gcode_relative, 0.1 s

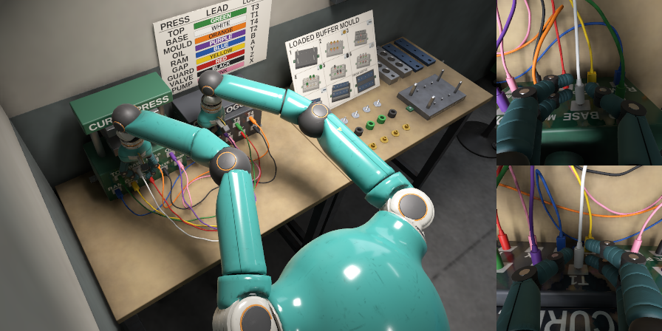R 654 -21 101, 2 2 -100, -10 99 2, 15, tips 0 -17 146, 12 16 147, -12 15 146. L 648 223 102, 3 1 -100, 11 99 1, 15, tips 0 16 146, 12 -16 147, -12 -16 147. Base. Camera -78 385 1025, 50 -38 -78, -56 -83 5

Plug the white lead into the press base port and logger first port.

T1 G91 G1 X0.0 Y0.0 Z0.0 A0.0 B0.0 C0.0 S14.4
T1 M100 (thumb) 0.0 1.6 0.0
T1 M100 (index) 0.0 -2.6 0.0
T1 M100 (middle) 0.0 -1.5 0.0
T2 G91 G1 X0.0 Y0.0 Z0.0 A0.0 B0.0 C0.0 S13.9
T2 M100 (thumb) 0.0 -2.6 0.0
T2 M100 (index) 0.0 1.9 0.0
T2 M100 (middle) 0.0 2.1 0.0
